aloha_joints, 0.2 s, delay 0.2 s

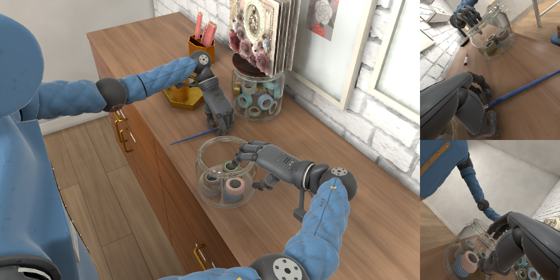R joints 83 15 -87 48 -21 76 81, 555 13 889, -23 60 -77, -28 71 64, 54, tips 17 12 124, 27 82 124, 6 82 124, -16 82 121. L joints 64 25 -23 42 72 -92 -86, 634 303 784, 1 -4 -100, -11 99 -4, 17, tips 17 -23 107, 26 -69 109, 6 -44 75, -13 -40 67. Torso joints 283. Camera 208 -477 1514, 34 67 -65, 88 -48 -3
[1.122, 0.436, -0.396, 0.738, 1.254, -1.599, -1.502, 0.18, 0.017, -0.023, 0.107, 0.026, -0.069, 0.109, 0.006, -0.044, 0.075, -0.013, -0.040, 0.067, 1.441, 0.267, -1.525, 0.838, -0.373, 1.325, 1.414, 0.56, 0.017, 0.012, 0.124, 0.027, 0.082, 0.124, 0.006, 0.082, 0.124, -0.016, 0.082, 0.121, 0.283]

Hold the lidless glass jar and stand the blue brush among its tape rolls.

[1.080, 0.451, -0.372, 0.800, 1.259, -1.570, -1.441, 0.10, 0.017, -0.028, 0.107, 0.026, -0.064, 0.109, 0.006, -0.044, 0.076, -0.013, -0.040, 0.067, 1.441, 0.266, -1.525, 0.836, -0.373, 1.326, 1.414, 0.45, 0.017, 0.017, 0.124, 0.027, 0.077, 0.124, 0.006, 0.077, 0.124, -0.016, 0.077, 0.121, 0.283]
